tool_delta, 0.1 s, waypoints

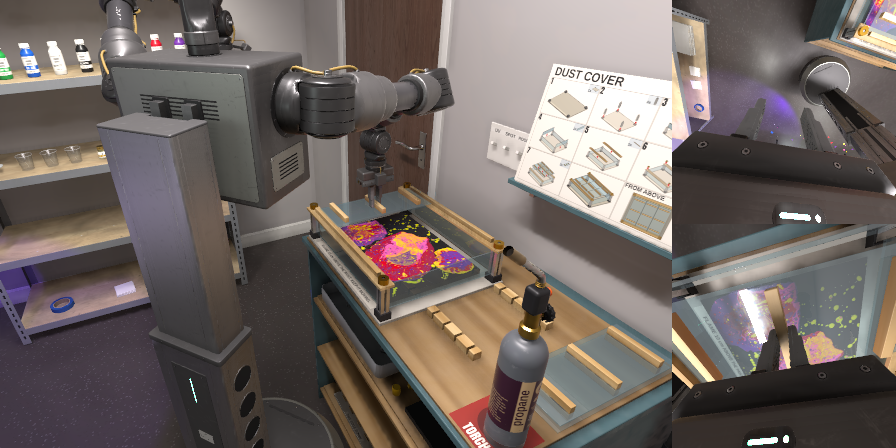R 107 614 1260, 1 100 0, 91 -1 41, 13. L -353 284 1395, 0 100 0, 45 0 -89, 50. Base. Camera 1588, -2 48 88, 100 3 0

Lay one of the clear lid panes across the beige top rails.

R501500500500500500494 L500500500500501500500 B500500499
